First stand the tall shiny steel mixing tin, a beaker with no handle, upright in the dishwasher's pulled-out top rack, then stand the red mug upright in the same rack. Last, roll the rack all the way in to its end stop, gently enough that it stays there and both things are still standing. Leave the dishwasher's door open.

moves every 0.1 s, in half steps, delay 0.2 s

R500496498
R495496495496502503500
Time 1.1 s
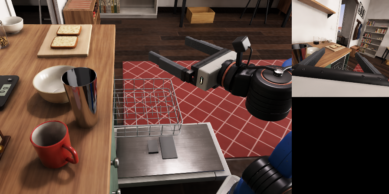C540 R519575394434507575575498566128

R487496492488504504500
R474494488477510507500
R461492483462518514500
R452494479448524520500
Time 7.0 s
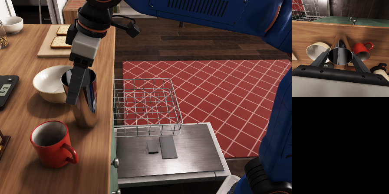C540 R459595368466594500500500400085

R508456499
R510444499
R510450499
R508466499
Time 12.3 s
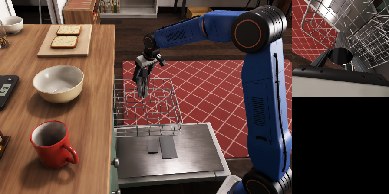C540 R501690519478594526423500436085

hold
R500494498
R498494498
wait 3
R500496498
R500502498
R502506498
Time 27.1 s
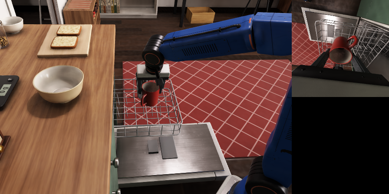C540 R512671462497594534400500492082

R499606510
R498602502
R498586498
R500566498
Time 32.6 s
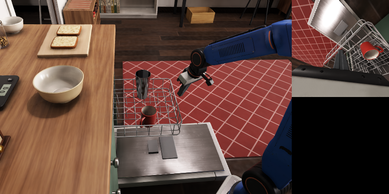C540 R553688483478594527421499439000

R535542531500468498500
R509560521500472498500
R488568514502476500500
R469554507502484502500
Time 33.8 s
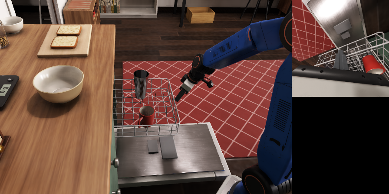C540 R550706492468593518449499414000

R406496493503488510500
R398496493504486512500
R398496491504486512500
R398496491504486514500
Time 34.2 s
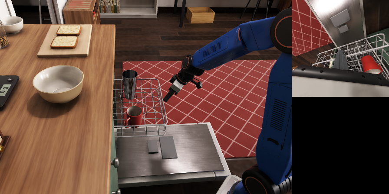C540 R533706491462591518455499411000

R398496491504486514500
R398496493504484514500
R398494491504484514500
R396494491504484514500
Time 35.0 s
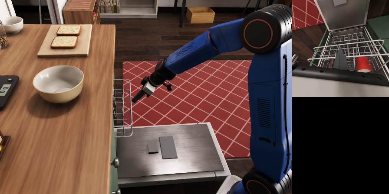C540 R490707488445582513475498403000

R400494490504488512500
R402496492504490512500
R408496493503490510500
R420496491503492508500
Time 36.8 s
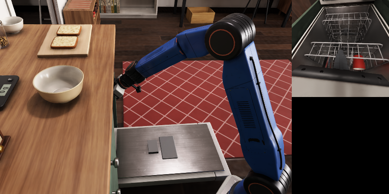C540 R449707485434575507489500401000

hold
R500496500
hold
hold
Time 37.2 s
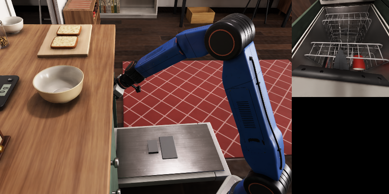C540 R449707485434575507489500401000

R500496500
R502494500
R512492500
R526490500500500498540
R551486503499500496540
R576480505499500492540
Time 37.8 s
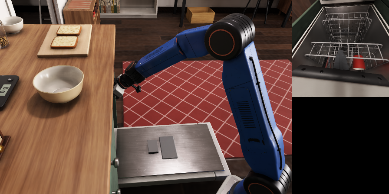C540 R449707485434575507489500401000

R594468507498500486540
R602458505499500482540
R606454507499500482540
R602452507497500482540
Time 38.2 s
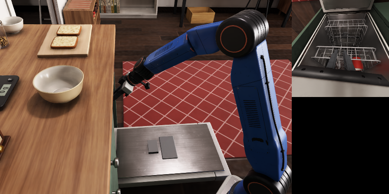C540 R463703486438578506489500401039

R592456507498500484540
R579462505498500486539
R555474502
R535482501
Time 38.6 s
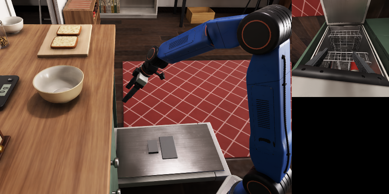C540 R484694488447584506489500401117

hold
R504492499502500498500
hold
hold
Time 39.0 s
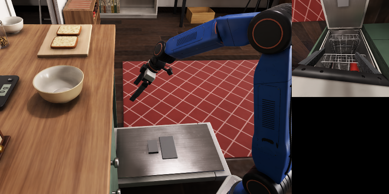C540 R492691488449586505489499401128

hold
hold
R502496498
hold
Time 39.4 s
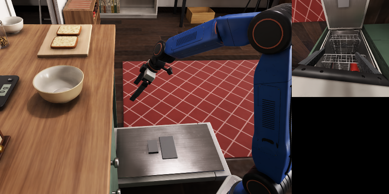C540 R492690488450586506489500401128

R500496498
hold
hold
hold
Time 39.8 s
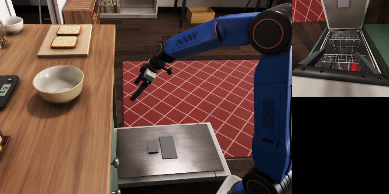C540 R492690488450586506489500401128

hold
hold
hold
hold
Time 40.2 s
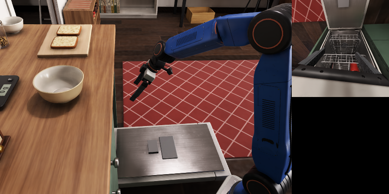C540 R492691488450586506489500401128

done
